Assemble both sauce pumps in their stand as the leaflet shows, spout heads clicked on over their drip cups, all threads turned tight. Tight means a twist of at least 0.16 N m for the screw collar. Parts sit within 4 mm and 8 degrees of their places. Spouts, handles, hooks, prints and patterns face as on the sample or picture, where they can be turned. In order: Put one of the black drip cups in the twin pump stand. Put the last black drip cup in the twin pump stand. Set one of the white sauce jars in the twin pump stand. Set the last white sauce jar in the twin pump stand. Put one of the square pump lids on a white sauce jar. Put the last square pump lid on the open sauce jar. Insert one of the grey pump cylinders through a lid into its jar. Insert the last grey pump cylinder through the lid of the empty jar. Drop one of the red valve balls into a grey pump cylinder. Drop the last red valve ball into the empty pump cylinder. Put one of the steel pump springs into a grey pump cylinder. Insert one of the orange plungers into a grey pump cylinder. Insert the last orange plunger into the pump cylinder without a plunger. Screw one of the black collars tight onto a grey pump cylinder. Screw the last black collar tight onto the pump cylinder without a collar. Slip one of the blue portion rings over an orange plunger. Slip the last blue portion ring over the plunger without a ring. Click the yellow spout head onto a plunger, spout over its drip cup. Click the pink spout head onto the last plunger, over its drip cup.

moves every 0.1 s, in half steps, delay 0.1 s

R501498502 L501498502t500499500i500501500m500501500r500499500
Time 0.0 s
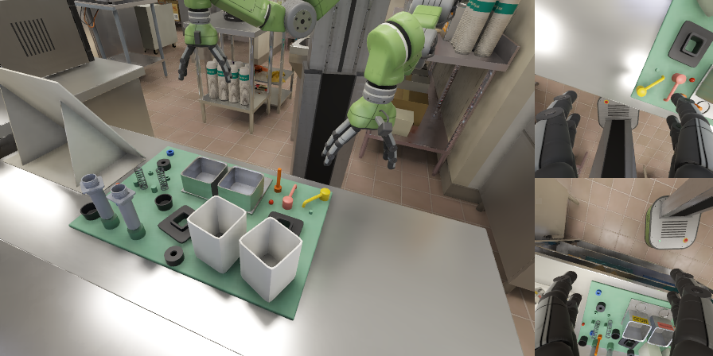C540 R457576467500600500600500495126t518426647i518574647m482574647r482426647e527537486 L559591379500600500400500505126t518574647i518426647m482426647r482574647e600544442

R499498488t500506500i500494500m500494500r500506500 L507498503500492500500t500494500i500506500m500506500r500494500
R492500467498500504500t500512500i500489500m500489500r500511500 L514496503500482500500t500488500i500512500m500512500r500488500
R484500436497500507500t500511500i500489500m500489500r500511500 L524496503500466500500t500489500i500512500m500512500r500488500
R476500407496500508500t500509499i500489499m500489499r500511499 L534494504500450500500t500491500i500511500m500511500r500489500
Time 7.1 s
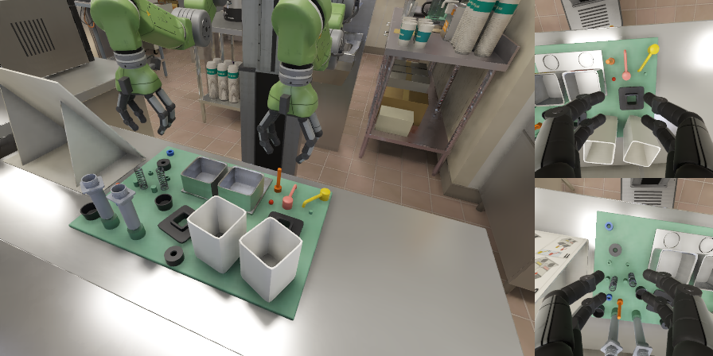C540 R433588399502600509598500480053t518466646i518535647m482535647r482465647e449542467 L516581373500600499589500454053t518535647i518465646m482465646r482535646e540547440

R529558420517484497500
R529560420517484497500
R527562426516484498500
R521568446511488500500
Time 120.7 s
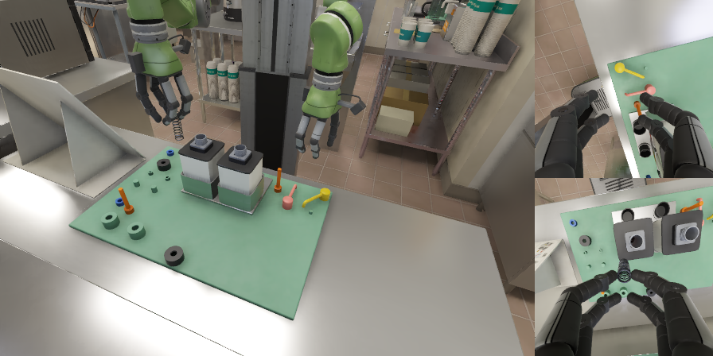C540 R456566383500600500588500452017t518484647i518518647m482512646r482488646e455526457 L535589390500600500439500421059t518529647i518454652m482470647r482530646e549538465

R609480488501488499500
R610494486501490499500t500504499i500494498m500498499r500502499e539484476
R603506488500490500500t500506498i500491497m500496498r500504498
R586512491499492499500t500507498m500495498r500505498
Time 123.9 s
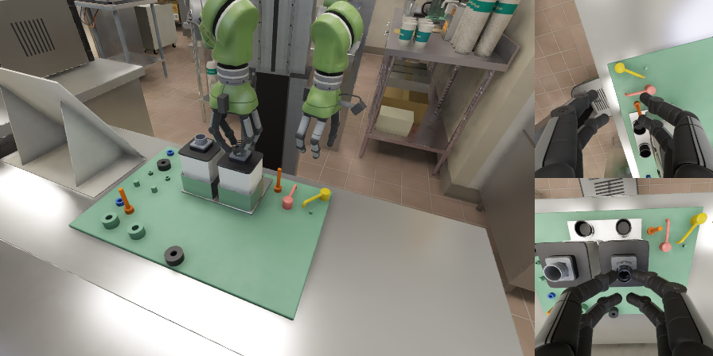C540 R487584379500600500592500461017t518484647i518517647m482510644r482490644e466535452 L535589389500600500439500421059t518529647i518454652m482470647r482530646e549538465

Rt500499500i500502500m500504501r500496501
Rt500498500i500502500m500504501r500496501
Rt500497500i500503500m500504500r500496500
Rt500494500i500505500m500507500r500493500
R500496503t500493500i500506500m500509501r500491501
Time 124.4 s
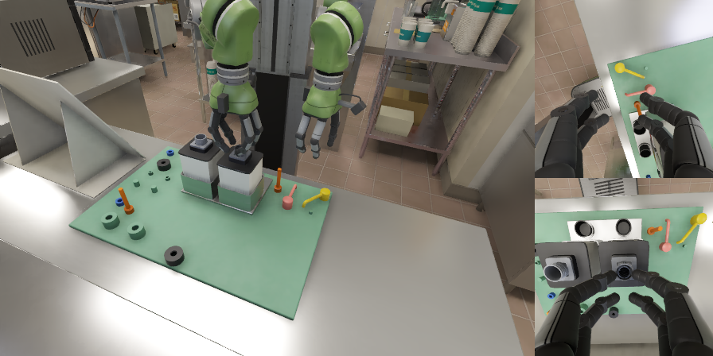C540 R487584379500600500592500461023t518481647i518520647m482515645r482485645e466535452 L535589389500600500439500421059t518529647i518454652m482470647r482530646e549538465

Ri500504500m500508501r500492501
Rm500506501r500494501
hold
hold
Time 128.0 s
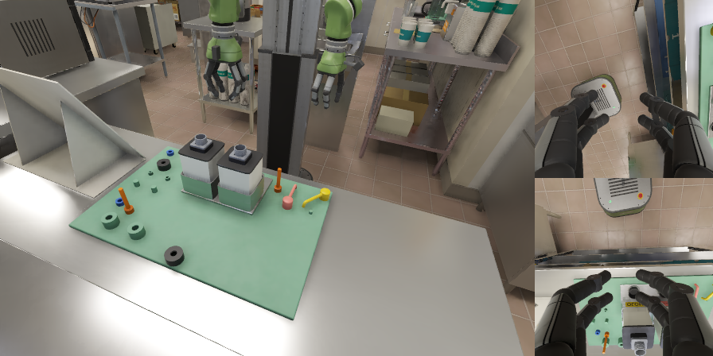C540 R475580444500600500592500461034t518475647i518525647m482525646r482475646e473532518 L553589456500600499439499420059t518529647i518454652m482470647r482530646e567538529

hold
hold
hold
hold
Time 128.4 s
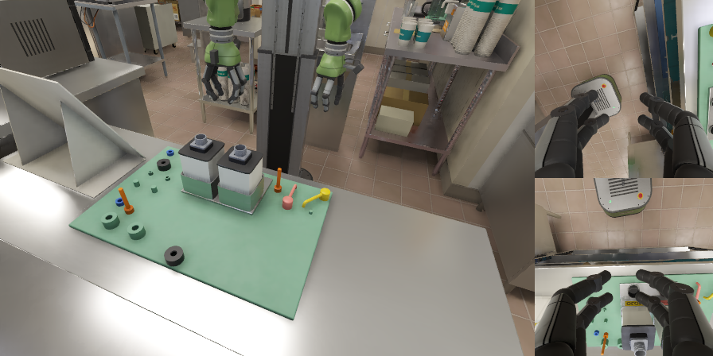C540 R475581442500600501592500461034t518475647i518525647m482525646r482475646e473532518 L553589453500600500439500421059t518529647i518454652m482470647r482530646e567538529

hold
hold
hold
hold
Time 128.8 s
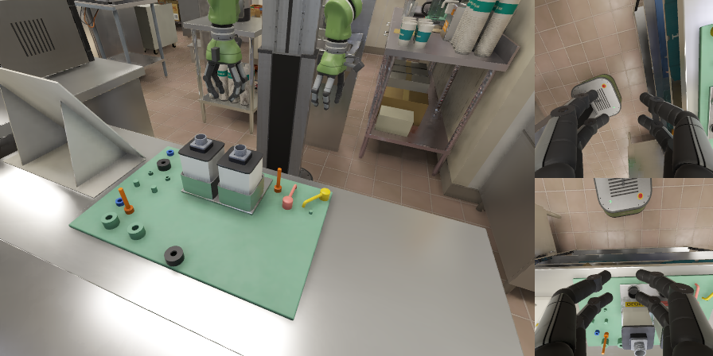C540 R475580443500600500592500461034t518475647i518525647m482525646r482475646e473532518 L553589454500600500439500420059t518529647i518454652m482470647r482530646e567538529

R506498517504500498500
R515500536508500497500
R524508559513500495500
R530514576518498493500
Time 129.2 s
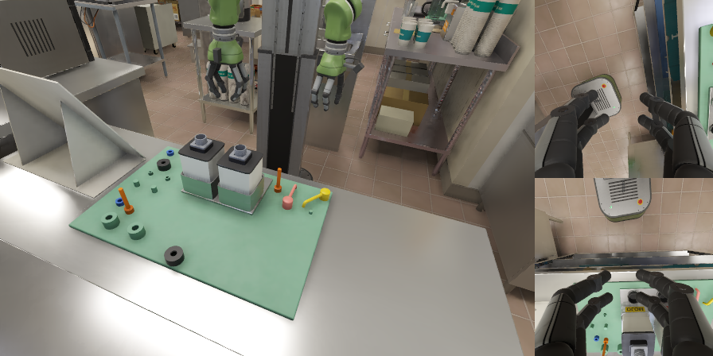C540 R478581449502600506592501461034t518475647i518525647m482525646r482475646e474532522 L553589454500600500439500421059t518529647i518454652m482470647r482530646e567538529

R536516584522498491500
R536518587524498490500
R536520587525500491500e502488538
R537522588525500491500e502488538
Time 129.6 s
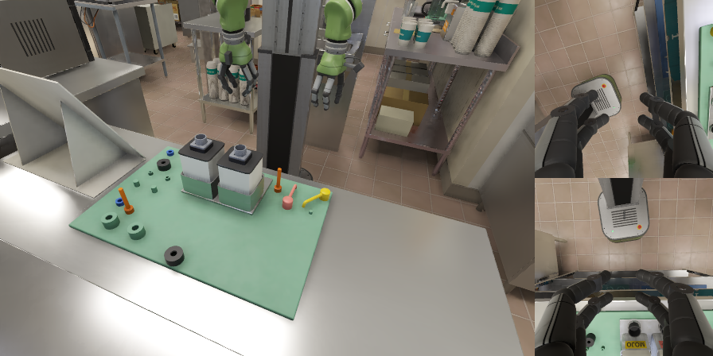C540 R485585467508597522593501463034t518475647i518525647m482525646r482475646e474531530 L553589454500600500439500421059t518529647i518454652m482470647r482530646e567538529

R539522590525498491500e502492538
R537520591524498490500
R539520593524498490500
R537520591525500491500
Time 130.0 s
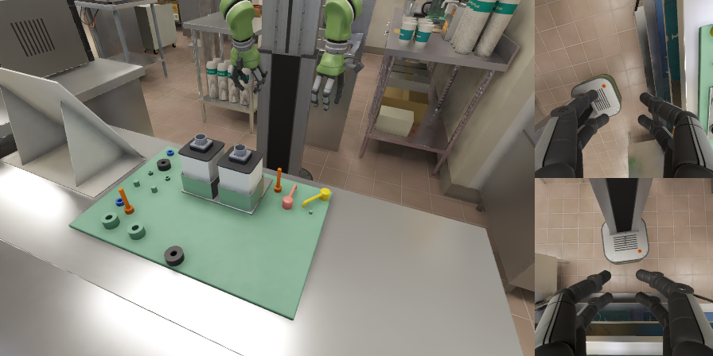C540 R494589487514592538593501464034t518475647i518525647m482525646r482475646e475531540 L553589454500600500439500421059t518529647i518454652m482470647r482530646e567538529

R537520588525500491500
R537520588524498490500
R539522590524498490500
R537522591525498491500
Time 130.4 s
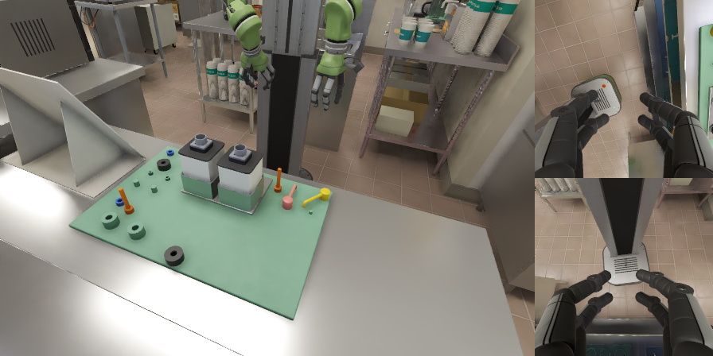C540 R502594506519582553594501465034t518475647i518525647m482525646r482475646e474532547 L553589454500600500439500421059t518529647i518454652m482470647r482530646e567538529

R536520590525500491500
R539520590524500490500
R537520588522500491500
R536522590524498490500
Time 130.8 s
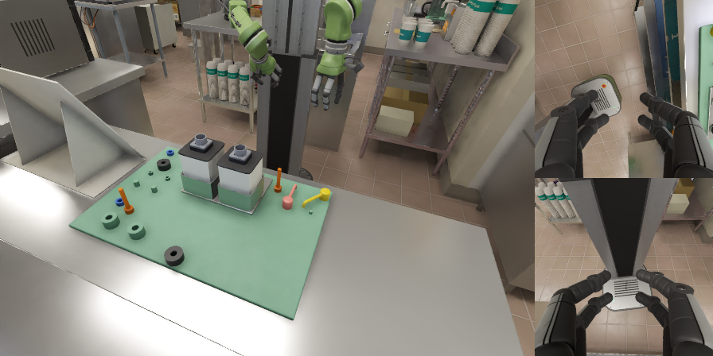C540 R510598525524571566594501466034t518475647i518525647m482525646r482475646e473535555 L553589454500600500439500421059t518529647i518454652m482470647r482530646e567538529

R537522591524498490500e489518529
R537520588522500491500e488520527 Le500498500
R536520581522500491500
R531518571520500491500
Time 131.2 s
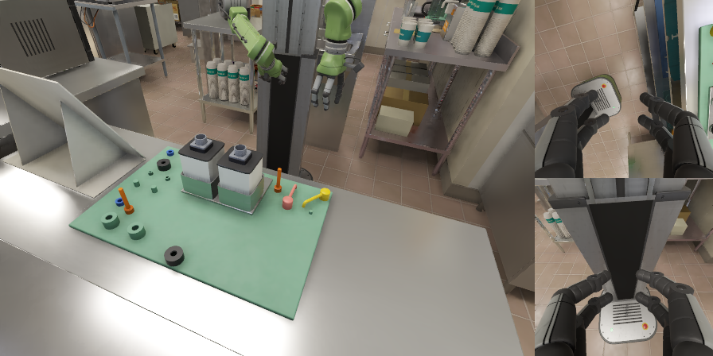C540 R518602544527557578594501467034t518475647i518525647m482525646r482475646e470540561 L553589454500600500439500421059t518529647i518454652m482470647r482530646e567538529

R522512552514500494500
R513508535510502496500
R507504515
hold
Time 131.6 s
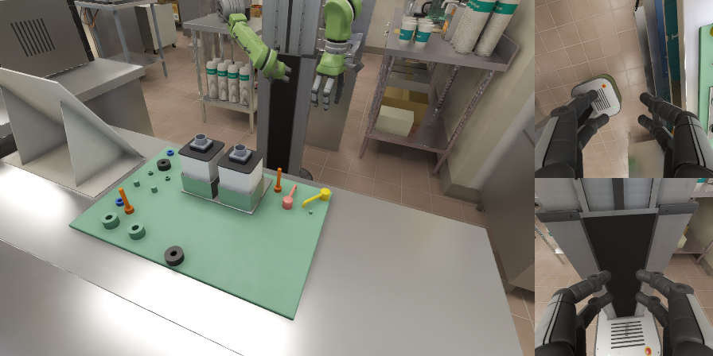C540 R521604552529550582594501467034t518475647i518525647m482525646r482475646e469544563 L553589454500600500439500421059t518529647i518454652m482470647r482530646e567538529

hold
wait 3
R501502501
R501504501
hold
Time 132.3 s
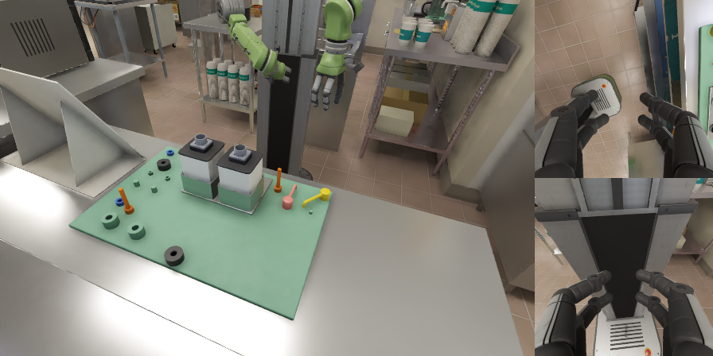C540 R522604552529550582594500466034t518475647i518525647m482525646r482475646e469545563 L553589454500600500439500421059t518529647i518454652m482470647r482530646e567538529

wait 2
R500502500 L500502503
R500510500 L500508503
R500520503e500518500 L501518501e500522500
R500528503e499530501 L500528500e499534499
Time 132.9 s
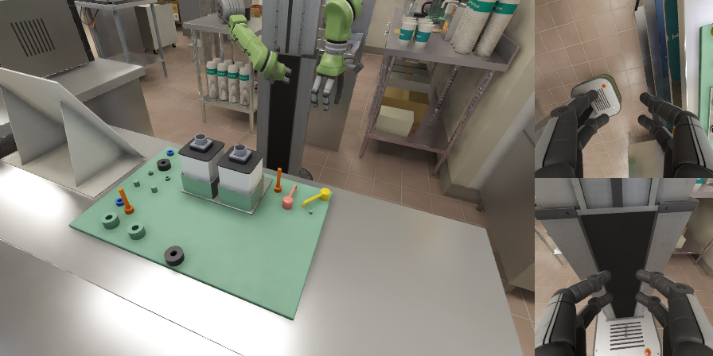C540 R522606552529550582594500467034t518475647i518525647m482525646r482475646e469546563 L553590455500600500439500420059t518529647i518454652m482470647r482530646e567540529

R500538500e499540501 L499538501e500542500
R500544500e501544499 L499544501e500544500
R499554501e501550499 L501552501e500550500
R500554503e501550499 L500552500e500550500
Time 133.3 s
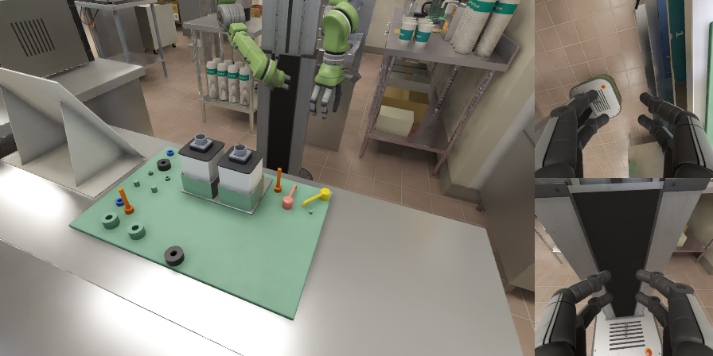C540 R522615552529550582594500467034t518475647i518525647m482525646r482475646e469556563 L553599454500600500439500421059t518529647i518454652m482470647r482530646e567549529

R501550501e501548499 L499550501e500548500
R500546500e500548500 L500546503e500546500
R500546500e500548500 L501546501e500546500
R500546503e500546500 L501546501e500546500
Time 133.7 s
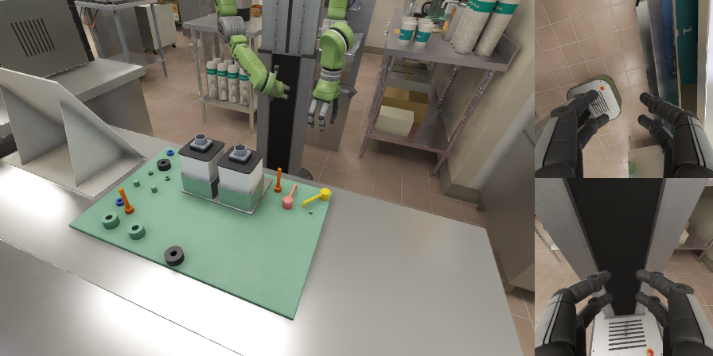C540 R522626552529550582594500467034t518475647i518525647m482525646r482475646e469566563 L553610454500600500439500420059t518529647i518454652m482470647r482530646e567560529

R500546503e500544500 L499546501e500546500
R499544501e500544500 L499544501e500546500
R500544500e500546500 L499544501e500546500
R500544500e500546500 L501544501e500544500
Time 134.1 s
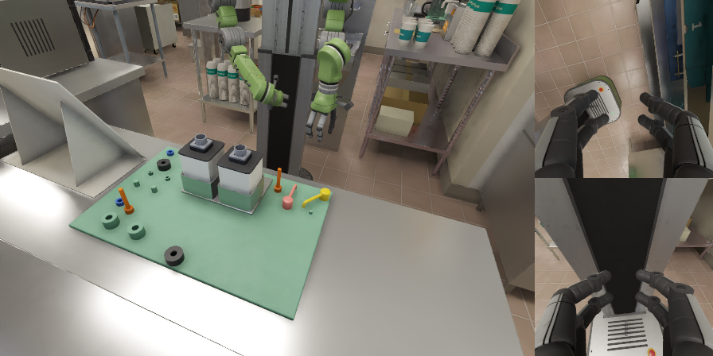C540 R522636552529550582594500467034t518475647i518525647m482525646r482475646e469576563 L553620454500600500439500420059t518529647i518454652m482470647r482530646e567569529

R501544501e500546500 L501544501e500544500
R501544501e500544500 L500542500e500544500
R499542501e500544500 L499540501e500544500
R499542501e500544500 L499542501e500544500
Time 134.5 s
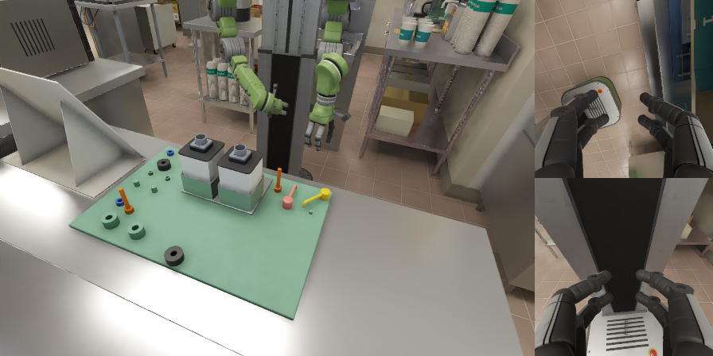C540 R522645552529550582594500466034t518475647i518525647m482525646r482475646e469585563 L553630454500600500439500420059t518529647i518454652m482470647r482530646e567579529

R500544500e500544500 L501544501e500544500
R501544501e500544500 L501544501e500544500
R500542503e500544500 L499542501e500544500
R499542501e500544500 L499542501e500544500
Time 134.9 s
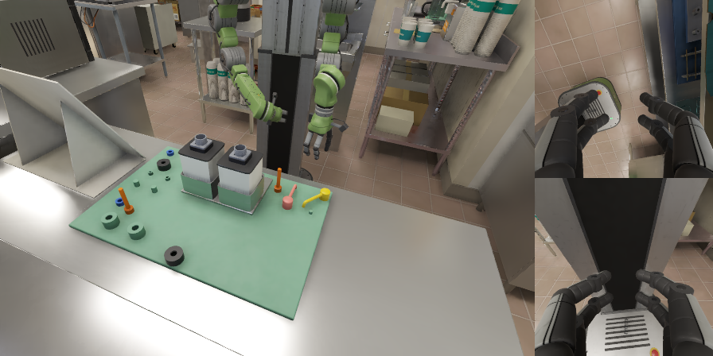C540 R522654552529550582594500466034t518475647i518525647m482525646r482475646e469595563 L553639454500600500439500421059t518529647i518454652m482470647r482530646e567588529

R500540500e500542500 L500538500e500542500
R500532500e499538501 L501532501e500538500
R500524500e499530501 L501522501e500530500
R499514501e499518501 L500514503e500518500
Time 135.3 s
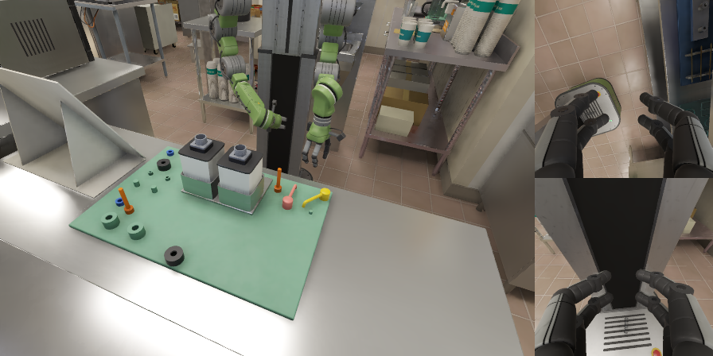C540 R522662552529550582594500466034t518475647i518525647m482525646r482475646e469603563 L553647454500600500439500421059t518529647i518454652m482470647r482530646e567596529

hold
hold
R501500501 L500500500
hold
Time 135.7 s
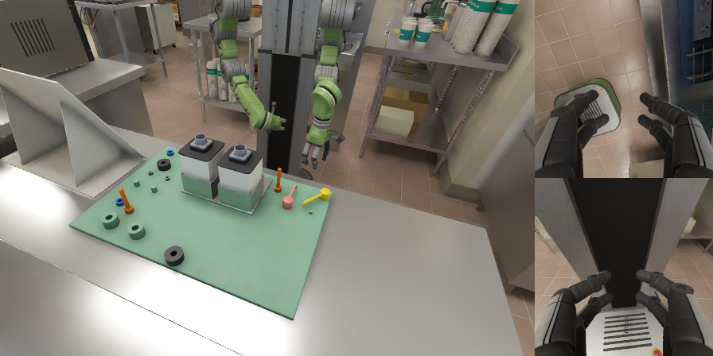C540 R522663552529550582594500466034t518475647i518525647m482525646r482475646e469603563 L553648454500600500439500421059t518529647i518454652m482470647r482530646e567597529

hold
L484500493
L469500484
L451500473
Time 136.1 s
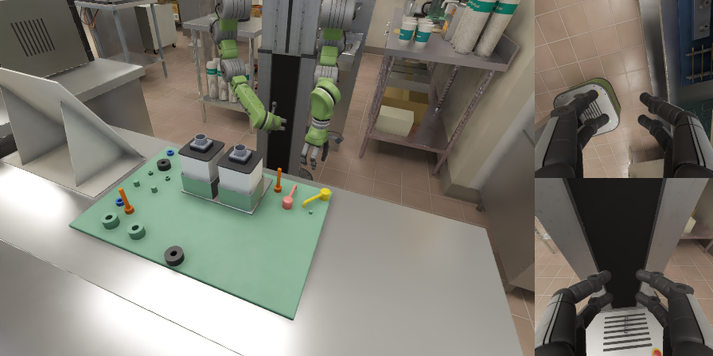C540 R522663552529550582594500466034t518475647i518525647m482525646r482475646e469603563 L550648453501600500439500421059t518529647i518454652m482470647r482530646e567597527

L440500467
L450498471
L467498482
L484498493
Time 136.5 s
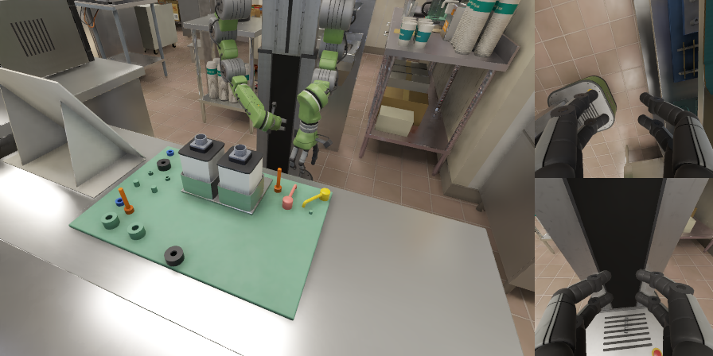C540 R522663552529550582594500466034t518475647i518525647m482525646r482475646e469603563 L540648447501600500439501420059t518529647i518454652m482470647r482530646e564597519

hold
hold
L501500501
hold
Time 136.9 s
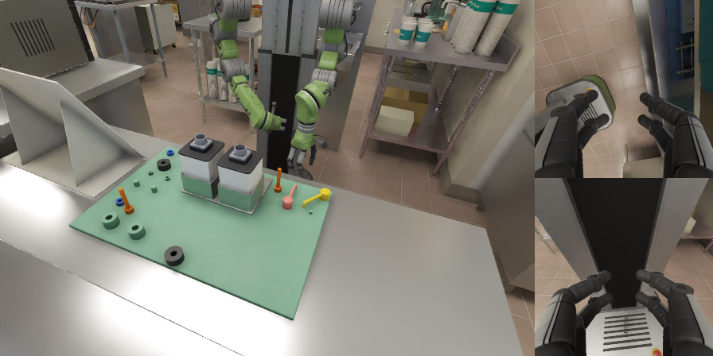C540 R522663552529550582594500466034t518475647i518525647m482525646r482475646e469603563 L539648447500600500439500421059t518529647i518454652m482470647r482530646e563598519

R500504500e501502499 L500504500e500504497
R500510500e501510499 L499510501e500508500
R500518500e500518500 L499516501e500516500
R500524503e500524500 L501522501e500526500
R500532503e500530500 L501530501e500530500
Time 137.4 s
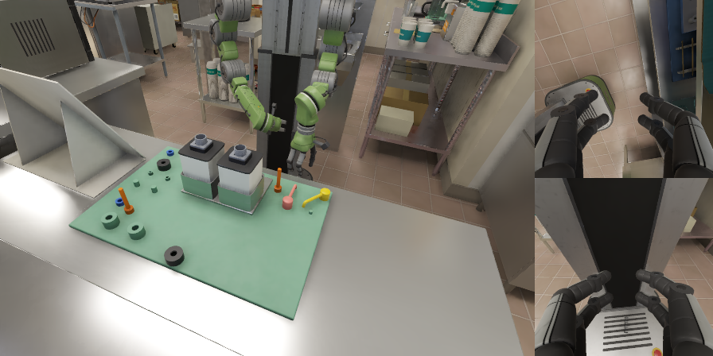C540 R522666552529550582594500466034t518475647i518525647m482525646r482475646e469607563 L539651447500600500439500420059t518529647i518454652m482470647r482530646e563601519

R499538501e501534499 L500536500e500534500
R500542500e501538499 L499544501e500538500
R501542501e500540500 L500542503e501540501
R501540501e500540500 L501538501e501540501
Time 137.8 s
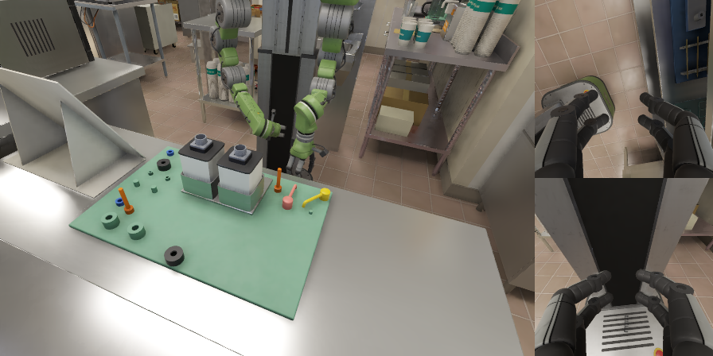C540 R522675552529550582594500466034t518475647i518525647m482525646r482475646e469615563 L539659447500600500439500421059t518529647i518454652m482470647r482530646e563609519

R500540503e500540500 L501538501e500540500
R499538501e500540500 L500540500e500540500
R499538501e500540500 L499538501e500540500
R500540500e500540500 L499538501e500540500
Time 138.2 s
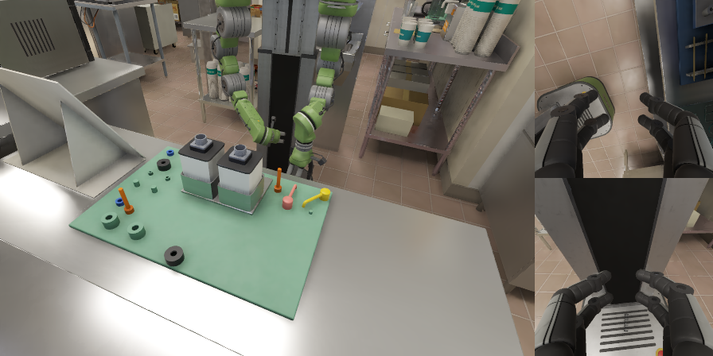C540 R521683552529550582594500467034t518475647i518525647m482525646r482475646e469623563 L539668446500600500439500421059t518529647i518454652m482470647r482530646e563617519

R501538501e500540500 L501536501e500538500
R501540501e500540500 L501538501e500538500
R501538501e500540500 L501538501e500540500
R500540500e500540500 L499542501e500542500
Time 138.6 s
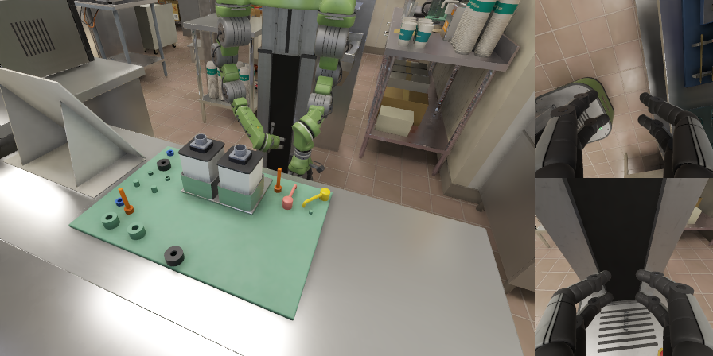C540 R522692552529550582594500466034t518475647i518525647m482525646r482475646e469632563 L539676447500600500439500421059t518529647i518454652m482470647r482530646e563626519

R499540501e500540500 L500540500e500540500
R499540501e500540500 L500540500e500540500
R500538500e500540500 L501538501e500540500
R501540501e500540500 L500538503e500540500
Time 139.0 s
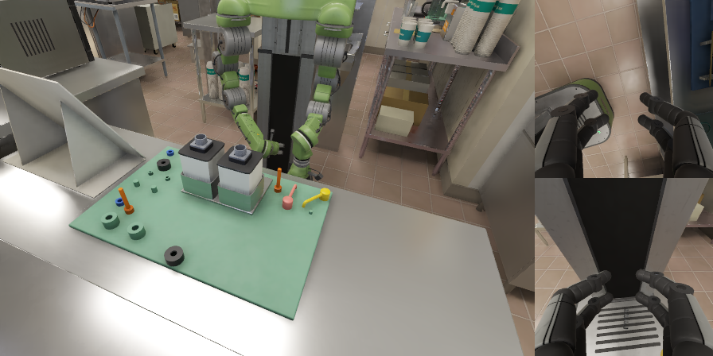C540 R522700552529550582594500467034t518475647i518525647m482525646r482475646e469640563 L539685446500600500439500421059t518529647i518454652m482470647r482530646e563635519

R501540501e500540500 L499538501e500540500
R499540501e500540500 L499538501e500540500
R500538500e500540500 L500538500e500538500
R500540500e500540500 L501538501e500538500
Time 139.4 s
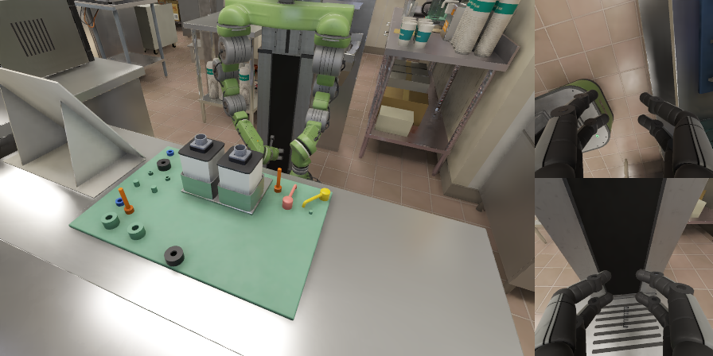C540 R521709552529550582594500467034t518475647i518525647m482525646r482475646e469649563 L539693447500600500439500421059t518529647i518454652m482470647r482530646e563643519

R501536501e500538500 L501536501e500538500
R500536503e500536500 L501536501e500538500
R500536500e500536500 L500536500e500538500
R500540500e500538500 L499538501e500538500
